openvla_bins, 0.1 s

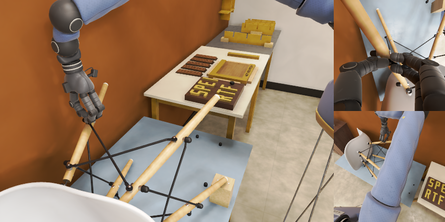R -271 27 913, 12 87 49, 79 21 -57, 1, tips 0 -12 159, 15 10 160, -15 13 161. Base. Camera 889, 0 -86 -51

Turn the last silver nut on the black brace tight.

129 128 128 129 145 139 0 128 125 127 128 131 127 128 125 127 128 128 128
